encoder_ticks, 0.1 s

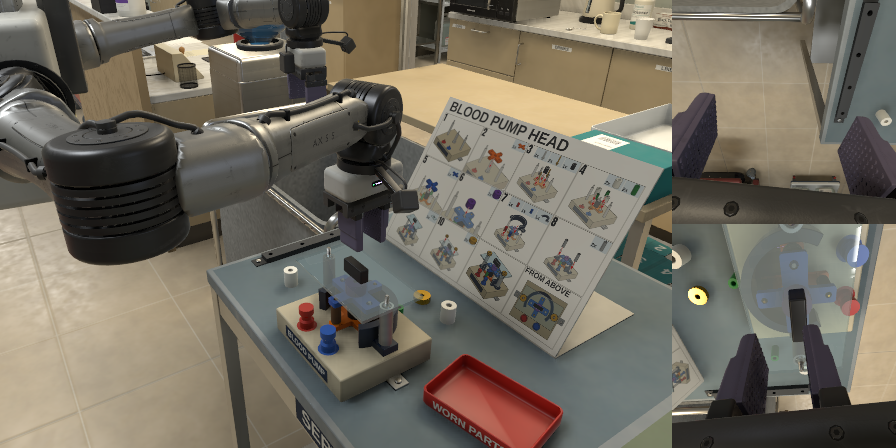R joints 116 77 -116 110 95 -87 -72, 442 -444 183, 0 0 -100, -97 -25 0, 30. L joints 96 14 -84 89 96 -98 75, 520 -8 250, 0 0 -100, 0 -100 0, 94. Torso joints 324. Base. Camera 156 -1045 563, 33 81 -48, 92 -38 -1
3362,2919,732,3303,3129,1058,1226,30,3145,2210,1091,3058,3143,937,2905,94,324,0,0,2048

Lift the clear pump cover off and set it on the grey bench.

3341,2942,726,3324,3106,1078,1279,30,3146,2210,1091,3057,3143,937,2904,94,324,0,0,2048
